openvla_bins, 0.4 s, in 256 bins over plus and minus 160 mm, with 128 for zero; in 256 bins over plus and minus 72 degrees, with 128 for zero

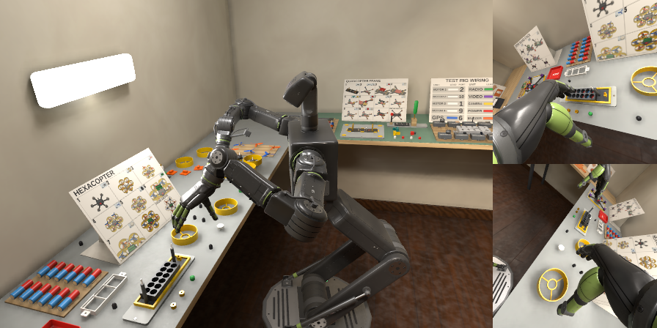R -92 59 1455, 9 91 39, -35 40 -85, 96, tips 15 -17 120, 21 111 121, 4 112 123, -12 112 119, -28 108 100. L -154 177 1096, 8 91 40, 96 -18 22, 96, tips 15 12 123, 21 -106 124, 4 -106 125, -13 -107 122, -28 -104 102. Base. Camera 1590, -8 -92 -39

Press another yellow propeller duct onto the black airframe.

129 139 134 128 128 128 255 128 128 128 128 128 128 128 128 128 128 128 128 128 128 128 128 128 128 128 128 128 255 128 128 128 128 128 128 128 128 128 128 128 128 128 128 128 128 128 128
